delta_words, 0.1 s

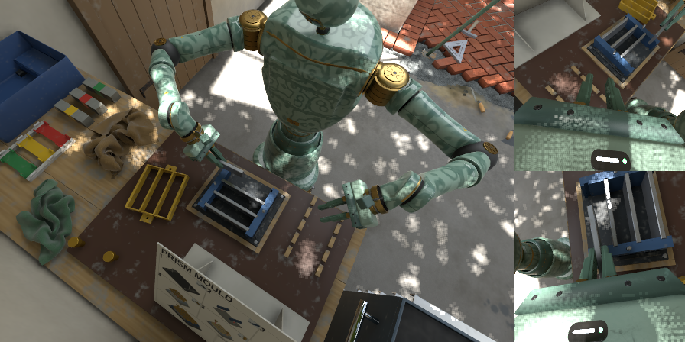R -99 692 352, 54 79 -28, -46 0 -89, 10. L 202 622 164, -73 68 -6, -8 1 100, 24. Base. Camera 815, 3 91 42, 100 -3 0

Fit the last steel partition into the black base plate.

R right 45 down 3 near 18 cw 1 close 10 L right 0 B500500500
